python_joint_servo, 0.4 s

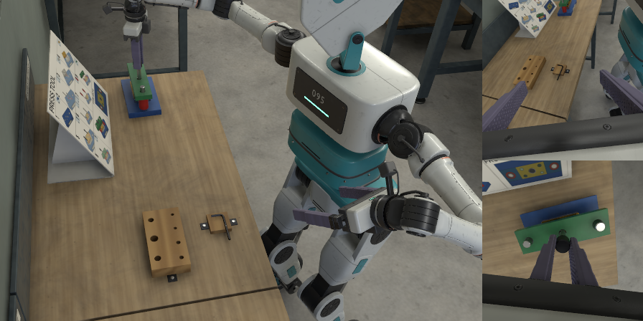R joints 85 89 -71 75 -94 104 26, 353 -643 150, 0 0 -100, -65 -76 0, 23. L joints 32 80 0 105 -42 92 -55, 361 277 320, 9 -82 -57, -100 -5 -7, 128. Torso joints 362. Base. Camera 1033 856 1220, -45 -59 -68, -83 56 6
right.servo_j([1.486, 1.552, -1.241, 1.312, -1.641, 1.808, 0.456])
right.gripper.move(0.023)
left.servo_j([0.562, 1.392, 0.007, 1.835, -0.726, 1.612, -0.952])
left.gripper.move(0.128)
torso.move(0.362)
base.move(0.000, 0.000, 0.000)

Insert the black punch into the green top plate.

right.servo_j([1.463, 1.560, -1.255, 1.318, -1.629, 1.772, 0.458])
right.gripper.move(0.000)
left.servo_j([0.559, 1.393, 0.009, 1.835, -0.725, 1.612, -0.952])
